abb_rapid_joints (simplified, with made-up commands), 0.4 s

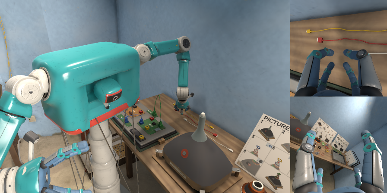R joints 10 43 23 115 109 -66 50, 439 -319 455, 53 84 -7, 85 -53 1, 126, tips 0 -73 123, 72 0 123, 0 72 123, -72 0 123. L joints 36 94 -99 117 46 -60 -92, 142 588 73, -22 43 -88, 86 51 4, 36, tips 0 25 123, 24 0 123, 0 -24 123, -25 0 123. Torso joints 512. Base. Camera 742 -454 801, -59 65 -47, 74 67 0
T_ROB_R: MoveAbsJ [10.0,42.5,22.6,115.2,108.6,-66.2,49.9], v10, fine, tool0;
T_ROB_R: g_MoveTo 126.1;
T_ROB_R: Set_thumb [0.0,-72.6,123.2];
T_ROB_R: Set_index [72.4,0.0,123.3];
T_ROB_R: Set_middle [0.0,72.4,123.3];
T_ROB_R: Set_ring [-72.4,0.0,123.3];
T_ROB_L: MoveAbsJ [35.8,93.8,-99.2,117.4,46.2,-60.1,-91.7], v10, fine, tool0;
T_ROB_L: g_MoveTo 35.6;
T_ROB_L: Set_thumb [0.0,24.8,123.0];
T_ROB_L: Set_index [24.2,0.0,122.9];
T_ROB_L: Set_middle [0.0,-24.1,123.1];
T_ROB_L: Set_ring [-24.9,0.0,123.1];
Set_torso [512.4];
Set_base [0.0,0.0,0.0];

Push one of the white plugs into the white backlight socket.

T_ROB_L: MoveAbsJ [44.7,75.2,-96.8,86.2,80.4,-78.0,-121.7], v400, fine, tool0;
T_ROB_L: Set_thumb [0.0,24.9,123.0];
T_ROB_L: Set_index [23.8,0.0,123.0];
T_ROB_L: Set_middle [0.0,-24.0,123.2];
T_ROB_L: Set_ring [-24.6,0.0,122.6];
